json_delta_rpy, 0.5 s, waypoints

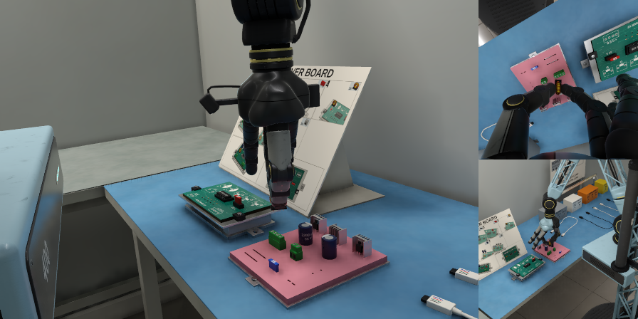R 462 216 889, 0 1 -100, 33 95 1, 6, tips 0 -16 176, 30 110 168, 0 14 178, -30 113 166. Camera 210 -304 1098, 34 90 -27, 93 -37 -7

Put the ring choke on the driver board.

{"arm": {"position": {"x": -13.9, "y": 112.3, "z": 0.4}, "rotation": {"roll": 0.9, "pitch": -0.3, "yaw": -25.2}, "grip": 0.00, "thumb": {"thumb_x": 0.0, "thumb_y": 2.7, "thumb_z": -0.5}, "index": {"index_x": 0.0, "index_y": 0.1, "index_z": -0.1}, "middle": {"middle_x": 0.0, "middle_y": -4.2, "middle_z": -1.4}, "ring": {"ring_x": 0.0, "ring_y": 3.1, "ring_z": -2.6}}}
